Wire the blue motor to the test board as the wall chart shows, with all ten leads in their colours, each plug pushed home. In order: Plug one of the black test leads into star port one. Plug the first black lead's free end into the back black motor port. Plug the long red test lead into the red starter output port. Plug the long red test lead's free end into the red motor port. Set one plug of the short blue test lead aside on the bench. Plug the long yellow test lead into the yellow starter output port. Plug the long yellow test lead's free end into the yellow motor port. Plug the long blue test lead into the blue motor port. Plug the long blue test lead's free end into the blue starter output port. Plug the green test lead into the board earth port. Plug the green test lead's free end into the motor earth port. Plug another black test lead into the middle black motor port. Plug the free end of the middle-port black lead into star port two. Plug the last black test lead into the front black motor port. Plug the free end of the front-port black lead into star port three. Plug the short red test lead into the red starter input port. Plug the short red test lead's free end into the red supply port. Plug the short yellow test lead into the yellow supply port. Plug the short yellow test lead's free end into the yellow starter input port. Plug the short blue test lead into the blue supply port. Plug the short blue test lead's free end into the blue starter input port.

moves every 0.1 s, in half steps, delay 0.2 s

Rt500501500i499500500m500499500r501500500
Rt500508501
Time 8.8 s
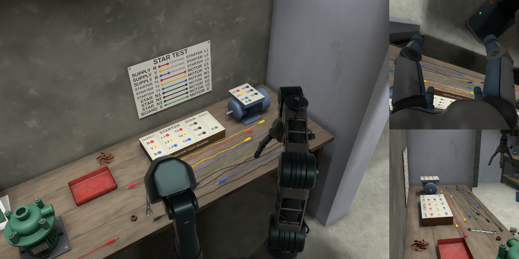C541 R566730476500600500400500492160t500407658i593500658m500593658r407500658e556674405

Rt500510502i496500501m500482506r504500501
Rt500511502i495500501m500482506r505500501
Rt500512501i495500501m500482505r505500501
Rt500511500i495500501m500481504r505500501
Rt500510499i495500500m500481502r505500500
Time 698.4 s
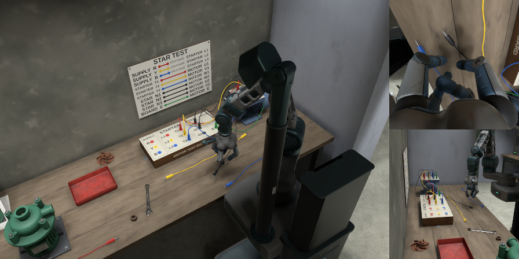C541 R515787524501600503545497589000t500465658i520500657m500476598r480500657e557666506

Re497502500
hold
hold
hold
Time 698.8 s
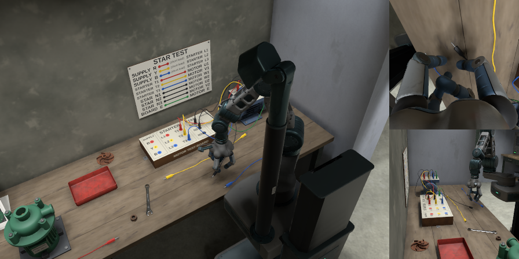C541 R512790517500600500548500588000t500465658i520500657m500476598r480500657e553667506

hold
hold
R486512507496502502500
R476528514493506505500
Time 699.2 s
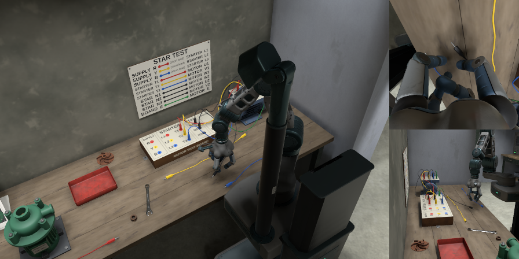C541 R512790518500600500548500588000t500465658i520500657m500476598r480500657e553667506

R469542516491508505500
R470548514491508505500
R481540507
R495528503
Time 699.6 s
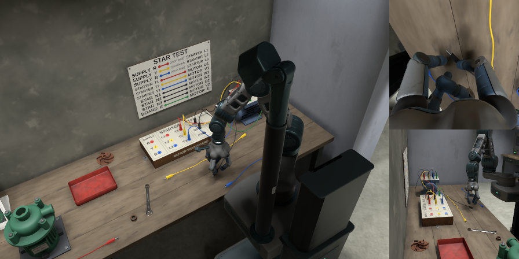C541 R506797520497600495551506586000t500465658i520500657m500476598r480500657e547670510

R500518500
R500514500
R500512500
R500510500
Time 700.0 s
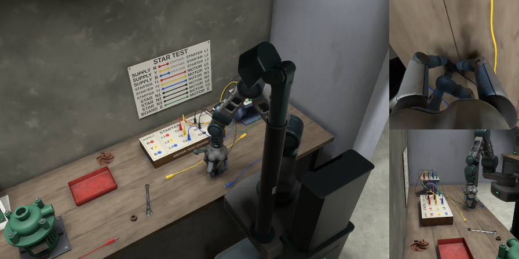C541 R505803521496600493552507585000t500465658i520500657m500476598r480500657e540674514

hold
hold
hold
R503498500t500499501
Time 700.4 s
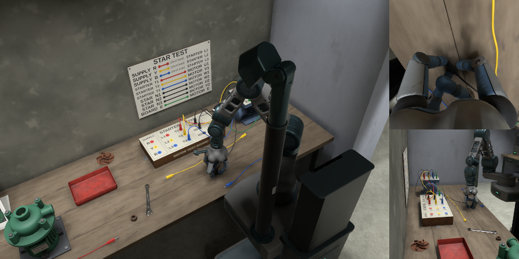C541 R504804520496600493552508585000t500466657i520500657m500476598r480500657e539675514

R503494500504502498500t500498501
R501498498
R500506497
R500510500t500500499
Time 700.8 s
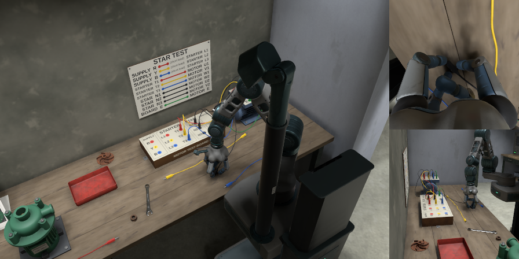C541 R505803521496600494553507585000t500465658i520500657m500476598r480500657e540675514

R502512501t500501499
R502512501t500501500
Rt500501501
Rt500501502
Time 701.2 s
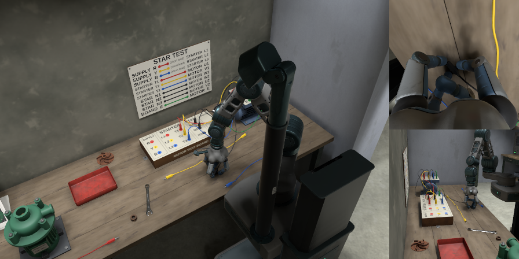C541 R505804520496600494553508585000t500465656i520500657m500476598r480500657e539675514

Rt500501503
Rt500500503
hold
Rt500493502i495500500r507500500
Rt500489501r513500495
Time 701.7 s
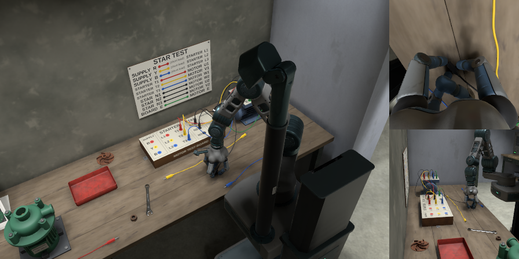C541 R505804520495600493552509585000t500467658i520500657m500476598r480500657e540675514

Rt500486500r514500494
Rt500488498r515500492
Rt500496497i499500501r515500491
Rt500506499i498500502r515500491
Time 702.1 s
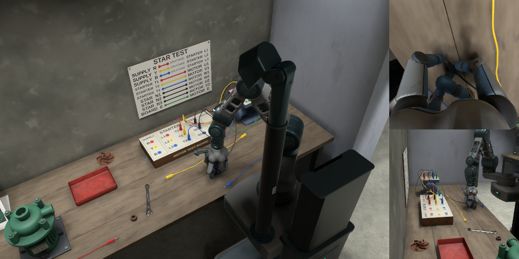C541 R505804520495600494553508585000t500457659i516500657m500476598r487500656e539675514

Rt500509501i496500501
Rt500508501i495500500
hold
Ri494500499
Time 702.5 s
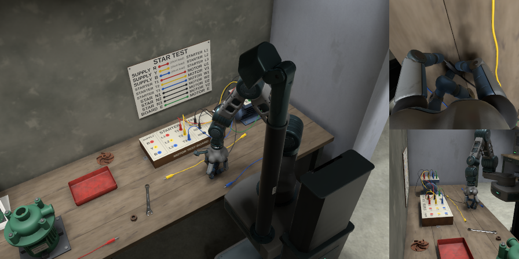C541 R505804520495600495553507585000t500458658i517500658m500476598r489500655e539675514

Ri493500498
Ri493500497
Ri492500495
R502508501i493500495
